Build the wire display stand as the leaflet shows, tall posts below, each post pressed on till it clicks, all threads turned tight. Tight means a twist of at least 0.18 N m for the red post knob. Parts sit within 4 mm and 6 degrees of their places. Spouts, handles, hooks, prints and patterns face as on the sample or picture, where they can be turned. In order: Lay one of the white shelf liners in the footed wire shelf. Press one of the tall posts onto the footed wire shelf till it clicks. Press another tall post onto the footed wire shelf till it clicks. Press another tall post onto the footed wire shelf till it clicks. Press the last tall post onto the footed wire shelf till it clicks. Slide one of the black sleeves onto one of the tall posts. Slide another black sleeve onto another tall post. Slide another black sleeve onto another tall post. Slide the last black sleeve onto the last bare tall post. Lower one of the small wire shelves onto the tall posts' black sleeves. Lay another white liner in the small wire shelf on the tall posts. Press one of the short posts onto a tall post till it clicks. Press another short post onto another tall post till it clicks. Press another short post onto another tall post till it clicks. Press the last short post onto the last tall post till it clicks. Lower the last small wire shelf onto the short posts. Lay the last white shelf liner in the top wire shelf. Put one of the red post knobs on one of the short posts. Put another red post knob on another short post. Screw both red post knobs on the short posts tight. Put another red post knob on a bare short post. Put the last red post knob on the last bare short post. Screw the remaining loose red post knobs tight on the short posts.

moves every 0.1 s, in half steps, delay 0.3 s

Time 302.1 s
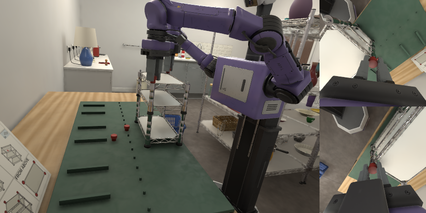C518 R513531486500600500445500416024e528490568 L498531419500600500429500429024e580486408

R500502500500644500500e539454493 L500500503501638498500e489532480
R500502500500646500500 L500500503501640498500
R502502501500646500500e546452486 L500500503501640498500
R502502501500644500500 L502500501501640498500
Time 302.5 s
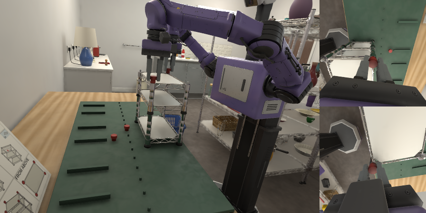C518 R513531486500600500402500483024e534482568 L498531419500600500400500499024e579490404

R502502501500644500500e552452478 L502500501501638498500
R502502501500644500500 L502500501500638500500
R502502501500638500500e547462475 L502500501500632500500e487536491
R502502501500600500500 L502500501500596500500
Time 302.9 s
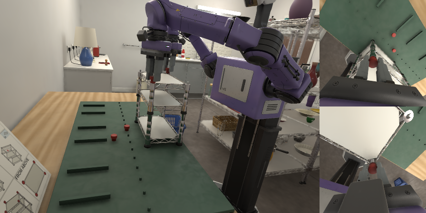C518 R513531486500600500420500560024e541474566 L497531419500600500429500571024e578495401

hold
R500502500500522500500
hold
hold
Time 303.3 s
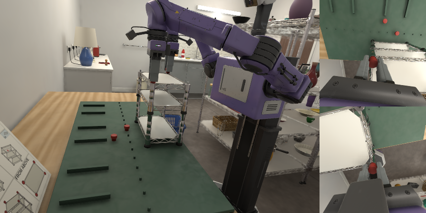C518 R513531486500600500477500597024e549468562 L497531419500600500487500599024e576500400

hold
R502502501500524500500e496502502 L502500501500526500500
R502502501500546500500e497500500 L502500501500548500500
R502502501500544500500 L502500501500546500500
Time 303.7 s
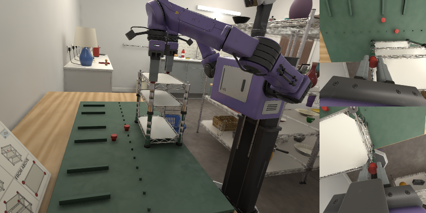C518 R513531486500600500483500598024e550467561 L497531419500600500492500600024e575501399

R502502501500528500500
hold
L502500501498506499500
hold
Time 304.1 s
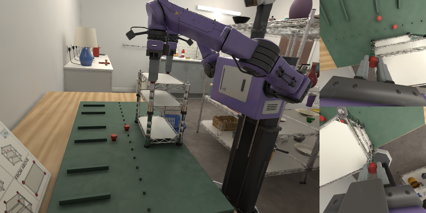C518 R513531486500600500502500600024e550467562 L497531419499600500511500599024e575502399

hold
hold
R500502500503500500518 L502500501500502500518
hold
